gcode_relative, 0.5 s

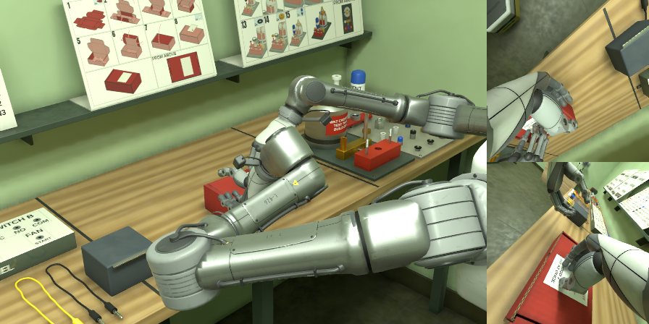R 722 22 887, 8 2 -100, 1 100 2, 23, tips 15 32 134, 25 71 135, 6 71 136, -11 71 131. L 655 211 951, 98 5 -18, 18 1 98, 39, tips 14 -23 135, 25 -78 136, 6 -78 136, -12 -79 131. Base. Camera -319 886 1573, 72 -54 -43, -61 -79 -2

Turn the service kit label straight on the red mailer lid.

T1 G91 G1 X-13.8 Y-0.4 Z-9.5 A0.0 B0.0 C0.0 S24.0
T1 M100 (thumb) 0.4 -1.4 0.0
T2 G91 G1 X-0.4 Y-0.2 Z0.3 A0.0 B0.0 C0.0 S38.6
